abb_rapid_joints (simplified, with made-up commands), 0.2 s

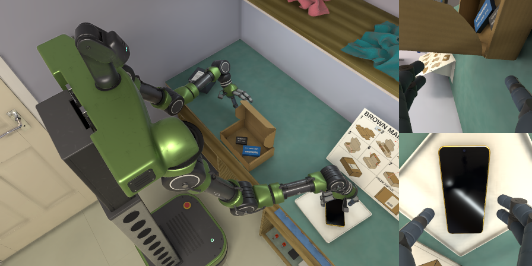R joints 24 21 74 -13 -57 -159, 606 -472 812, -1 1 -100, -76 66 1, 91, tips 0 -55 145, 12 53 147, -12 53 147. L joints 11 25 63 30 -96 -95, 610 137 869, 4 -94 -33, -10 32 -94, 116, tips 0 67 146, 12 -66 146, -12 -66 146. Torso joints 640. Base. Camera -49 -636 2121, 25 52 -82, 82 -57 -11
T_ROB_R: MoveAbsJ [23.6,21.0,73.9,-12.8,-57.2,-159.3], v10, fine, tool0;
T_ROB_R: g_MoveTo 90.8;
T_ROB_R: Set_thumb [0.0,-54.6,145.3];
T_ROB_R: Set_index [11.5,53.3,146.6];
T_ROB_R: Set_middle [-11.5,53.3,146.8];
T_ROB_L: MoveAbsJ [11.3,25.4,62.6,30.0,-95.9,-94.9], v10, fine, tool0;
T_ROB_L: g_MoveTo 116.2;
T_ROB_L: Set_thumb [0.0,67.5,145.8];
T_ROB_L: Set_index [11.5,-65.9,146.5];
T_ROB_L: Set_middle [-11.5,-65.8,146.2];
Set_torso [640.4];
Set_base [0.0,0.0,0.0];

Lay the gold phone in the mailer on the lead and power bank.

T_ROB_R: MoveAbsJ [23.6,21.0,73.7,-12.9,-57.2,-159.0], v10, fine, tool0;
T_ROB_R: g_MoveTo 91.4;
T_ROB_R: Set_thumb [0.0,-54.1,145.7];
T_ROB_R: Set_index [11.5,53.6,146.6];
T_ROB_R: Set_middle [-11.5,53.7,146.7];
T_ROB_L: MoveAbsJ [11.3,25.3,62.8,30.0,-95.9,-94.8], v10, fine, tool0;
T_ROB_L: g_MoveTo 115.9;
T_ROB_L: Set_index [11.5,-65.6,146.6];
T_ROB_L: Set_middle [-11.5,-65.8,146.7];
Set_base [-0.1,0.1,0.0];
